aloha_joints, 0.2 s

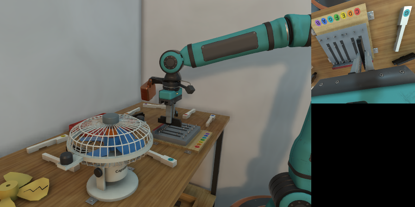R joints -5 -10 117 0 73 15, 537 40 94, 0 0 -100, 18 98 0, 11. Camera 344 803 373, 30 -91 -27, -95 -32 2
[-0.084, -0.181, 2.044, -0.002, 1.278, 0.262, 0.10]

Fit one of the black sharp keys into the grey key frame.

[-0.084, -0.179, 2.062, -0.002, 1.259, 0.263, 0.00]
